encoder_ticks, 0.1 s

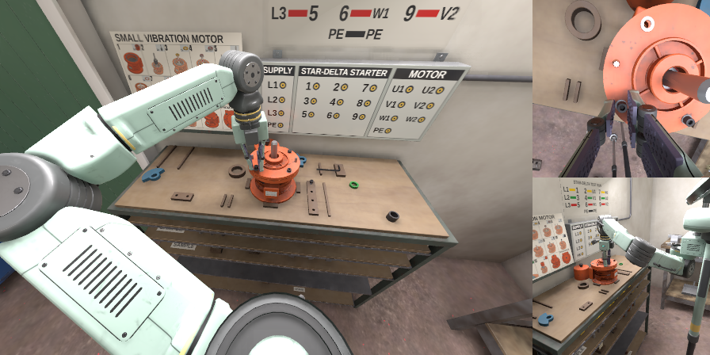R joints -77 112 70 108 62 95 -56, 645 108 161, 7 -6 -100, 30 -95 8, 16. Torso joints 620. Base. Head 9 43. Camera 238 13 495, 72 11 -68, 15 -99 0
1172,3321,2845,3281,2754,3134,1413,16,620,0,0,2048,2148,2540

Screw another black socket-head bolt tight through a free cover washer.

1165,3326,2848,3284,2747,3124,1097,16,621,0,0,2048,2147,2540
